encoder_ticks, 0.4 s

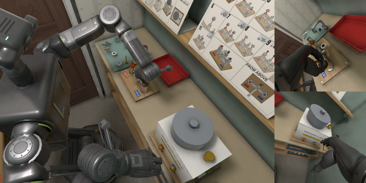R joints 86 82 -57 138 -102 87 -125, 363 -294 236, 0 0 -100, 100 0 0, 96, tips 15 -12 123, 21 106 124, 4 106 125, -13 107 122, -28 104 102. L joints 112 16 -122 90 99 -101 164, 475 157 104, 0 0 -100, 14 -99 0, 20, tips 15 -25 124, 23 -59 125, 5 -62 125, -10 -43 56, -22 -42 51. Torso joints 255. Base. Camera 347 -406 834, 8 56 -82, 99 -17 -2
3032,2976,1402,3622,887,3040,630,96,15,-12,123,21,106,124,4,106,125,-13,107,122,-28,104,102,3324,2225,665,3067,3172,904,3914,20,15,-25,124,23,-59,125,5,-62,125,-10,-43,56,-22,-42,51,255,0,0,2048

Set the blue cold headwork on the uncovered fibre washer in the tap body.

3032,2975,1402,3622,887,3040,630,96,15,-12,123,21,106,124,4,106,125,-13,107,122,-28,104,102,3395,2324,620,3314,2888,1098,3572,6,18,-49,117,21,-48,121,5,-51,120,-10,-43,56,-21,-41,51,255,0,0,2048
